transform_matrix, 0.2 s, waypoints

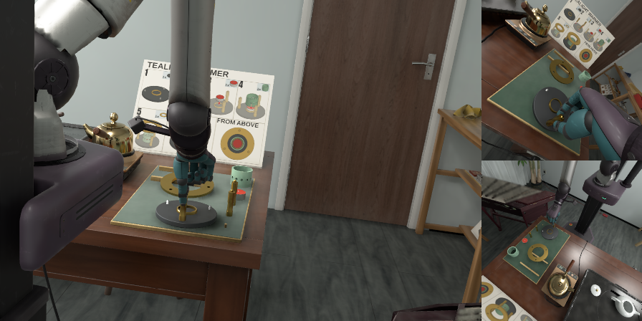R 470 -111 859, 5 0 -100, 99 10 4, 2, tips 15 35 125, 17 59 126, 7 45 70, -10 40 63, -22 41 56. Camera -585 -377 1271, 95 14 -28, 18 -98 11
matrix: -0.099 0.994 0.045 0.470 0.995 0.099 -0.004 -0.111 -0.009 0.045 -0.999 0.859; gripper: 0.002; thumb: 0.015 0.035 0.125; index: 0.017 0.059 0.126; middle: 0.007 0.045 0.070; ring: -0.010 0.040 0.063; little: -0.022 0.041 0.056

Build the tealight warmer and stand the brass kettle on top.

matrix: -0.099 0.994 0.045 0.470 0.995 0.100 -0.004 -0.110 -0.009 0.045 -0.999 0.859; gripper: 0.009; thumb: 0.016 0.030 0.124; index: 0.016 0.064 0.126; ring: -0.010 0.041 0.062; little: -0.021 0.041 0.056
